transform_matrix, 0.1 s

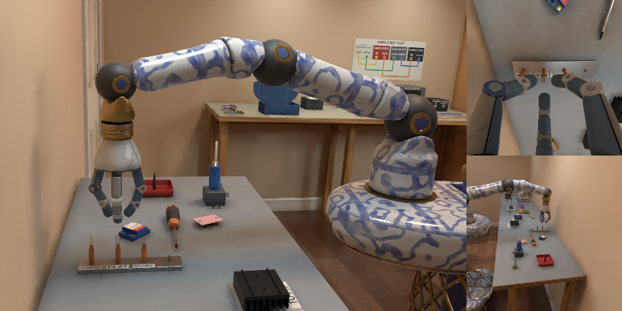R 673 166 112, -1 -1 -100, -94 35 0, 25, tips 0 -20 147, 18 10 147, -17 10 147. Base. Camera 485 1044 458, -3 -97 -25, -100 2 5
matrix: -0.350 -0.937 -0.006 0.673 -0.937 0.350 -0.008 0.166 0.010 0.003 -1.000 0.112; gripper: 0.025; thumb: 0.000 -0.020 0.147; index: 0.018 0.010 0.147; middle: -0.017 0.010 0.147
base: 0.000 0.000 0.000

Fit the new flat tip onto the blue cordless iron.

matrix: -0.344 -0.939 -0.005 0.674 -0.939 0.344 -0.007 0.181 0.008 0.003 -1.000 0.104; index: 0.017 0.010 0.147
